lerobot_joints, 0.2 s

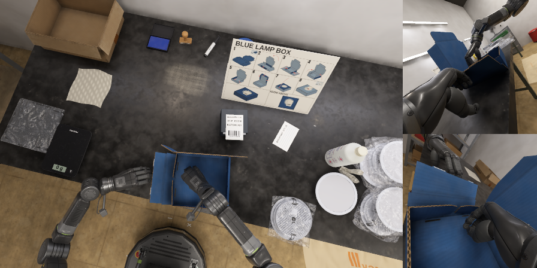R joints 79 35 -75 90 78 -44 -4, 586 -39 45, 13 18 -98, 56 80 22, 0, tips 10 45 121, 24 47 123, 1 51 126, -13 51 122, -27 53 109. L joints 33 38 -20 99 97 -52 -51, 535 133 42, 28 -55 -79, -37 70 -61, 50, tips 15 -14 124, 21 -80 126, 4 -80 125, -12 -80 121, -28 -82 109. Torso joints 205. Base. Camera 543 -104 1113, 22 5 -97, 22 -98 0
{"right_j1.pos": 79.5, "right_j2.pos": 35.0, "right_j3.pos": -75.3, "right_j4.pos": 90.2, "right_j5.pos": 77.8, "right_j6.pos": -44.2, "right_j7.pos": -3.6, "right_grip.pos": 0, "right_thumb_x.pos": 10.4, "right_thumb_y.pos": 45.0, "right_thumb_z.pos": 121.5, "right_index_x.pos": 23.7, "right_index_y.pos": 47.0, "right_index_z.pos": 123.2, "right_middle_x.pos": 1.2, "right_middle_y.pos": 50.6, "right_middle_z.pos": 126.4, "right_ring_x.pos": -12.6, "right_ring_y.pos": 51.4, "right_ring_z.pos": 121.8, "right_little_x.pos": -27.2, "right_little_y.pos": 53.2, "right_little_z.pos": 109.4, "left_j1.pos": 33.1, "left_j2.pos": 37.6, "left_j3.pos": -20.2, "left_j4.pos": 98.7, "left_j5.pos": 96.6, "left_j6.pos": -51.8, "left_j7.pos": -50.5, "left_grip.pos": 52, "left_thumb_x.pos": 14.9, "left_thumb_y.pos": -14.4, "left_thumb_z.pos": 124.2, "left_index_x.pos": 21.2, "left_index_y.pos": -79.6, "left_index_z.pos": 125.6, "left_middle_x.pos": 4.4, "left_middle_y.pos": -79.8, "left_middle_z.pos": 125.2, "left_ring_x.pos": -12.2, "left_ring_y.pos": -80.0, "left_ring_z.pos": 121.5, "left_little_x.pos": -27.5, "left_little_y.pos": -81.9, "left_little_z.pos": 109.0, "t1.pos": 205.3, "forward.pos": 0.0, "left.pos": 0.0, "turn_left.pos": 0.0}

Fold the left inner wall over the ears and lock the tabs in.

{"right_j1.pos": 80.7, "right_j2.pos": 35.4, "right_j3.pos": -74.6, "right_j4.pos": 90.3, "right_j5.pos": 80.7, "right_j6.pos": -46.4, "right_j7.pos": -6.0, "right_grip.pos": 0, "right_thumb_x.pos": 9.4, "right_thumb_y.pos": 47.0, "right_thumb_z.pos": 120.5, "right_index_x.pos": 22.7, "right_index_y.pos": 49.0, "right_index_z.pos": 124.2, "right_middle_x.pos": 0.2, "right_middle_y.pos": 55.6, "right_middle_z.pos": 127.4, "right_ring_x.pos": -12.6, "right_ring_y.pos": 56.4, "right_ring_z.pos": 122.8, "right_little_x.pos": -30.2, "right_little_y.pos": 62.2, "right_little_z.pos": 111.4, "left_j1.pos": 33.1, "left_j2.pos": 37.5, "left_j3.pos": -20.2, "left_j4.pos": 98.7, "left_j5.pos": 96.6, "left_j6.pos": -51.8, "left_j7.pos": -50.5, "left_grip.pos": 53, "left_thumb_x.pos": 15.0, "left_thumb_y.pos": -14.6, "left_thumb_z.pos": 124.2, "left_index_x.pos": 21.2, "left_index_y.pos": -79.5, "left_index_z.pos": 125.7, "left_middle_x.pos": 4.4, "left_middle_y.pos": -79.9, "left_middle_z.pos": 125.2, "left_ring_x.pos": -12.5, "left_ring_y.pos": -80.4, "left_ring_z.pos": 121.5, "left_little_x.pos": -27.5, "left_little_y.pos": -81.4, "left_little_z.pos": 108.8, "t1.pos": 205.3, "forward.pos": 0.0, "left.pos": 0.0, "turn_left.pos": 0.0}
